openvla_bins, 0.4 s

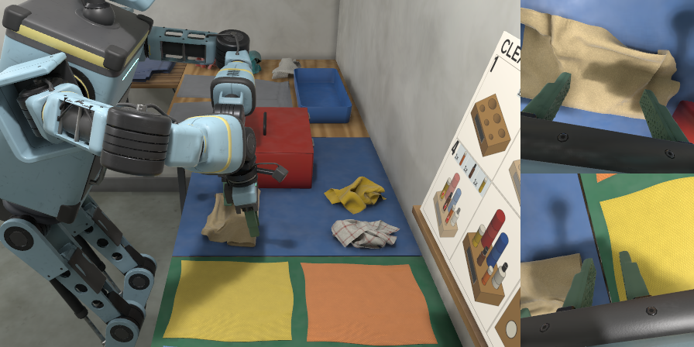R -14 119 1163, 18 86 47, 1 48 -88, 30. L -79 48 1355, -1 88 48, 6 -48 88, 85. Base. Camera 769, 0 -87 -48

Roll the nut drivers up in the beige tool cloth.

128 128 128 128 128 128 70 131 138 134 128 128 128 197 128 128 128
